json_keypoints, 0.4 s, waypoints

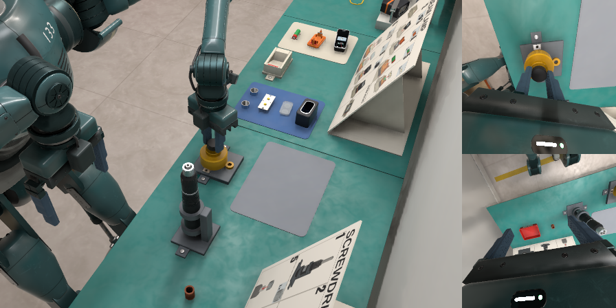R 323 -142 1088, 0 0 -100, 0 100 0, 110. L 358 230 875, 0 0 -100, 96 -28 0, 29. Base. Camera 758 -466 1692, -31 61 -73, 89 46 1
{"right": {"points": [322.8, -142.2, 1208.0, 322.7, -206.9, 1087.9, 322.9, -76.9, 1088.1]}, "left": {"points": [358.0, 229.9, 995.4, 381.7, 222.7, 875.5, 334.7, 236.6, 875.4]}, "base": [0.0, 0.0, 0.000]}

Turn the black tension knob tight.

{"right": {"points": [322.8, -142.3, 1207.6, 322.6, -207.0, 1087.5, 322.9, -77.0, 1087.8]}, "left": {"points": [358.3, 230.0, 995.5, 362.0, 220.4, 875.5, 354.4, 239.0, 875.5]}, "base": [-0.2, 0.1, 0.000]}
